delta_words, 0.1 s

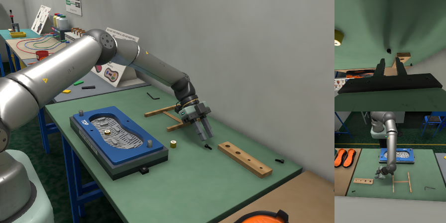R 162 492 872, 46 72 -52, 75 0 66, 30. Base. Camera 538, 2 42 91, 100 -4 0

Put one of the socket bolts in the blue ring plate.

R left 1 down 1 near 1 ccw 4 B500500500
